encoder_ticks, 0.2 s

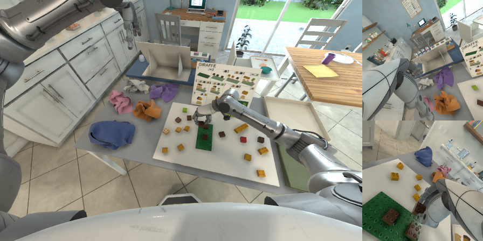R joints 31 44 -42 109 69 -64 -28, 567 -154 96, 2 0 -100, 22 98 0, 26, tips 15 28 134, 25 70 136, 6 71 135, -11 45 61. L joints 82 51 -50 109 64 -97 68, 688 140 515, 0 0 -100, -100 0 0, 104, tips 9 10 133, 25 -112 135, 6 -113 135, -11 -113 131. Torso joints 793. Base. Camera 130 -5 723, 59 -4 -81, -6 -100 0
2398,2553,1567,3292,2835,1324,1732,26,15,28,134,25,70,136,6,71,135,-11,45,61,2982,2630,1480,3284,2777,941,2819,104,9,10,133,25,-112,135,6,-113,135,-11,-113,131,793,0,0,2048

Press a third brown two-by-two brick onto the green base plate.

2314,2592,1565,3410,2776,1336,1799,11,16,48,128,24,59,132,6,61,131,-11,46,60,2982,2629,1479,3283,2776,941,2818,104,9,10,133,25,-112,135,6,-113,135,-11,-113,131,793,0,0,2048
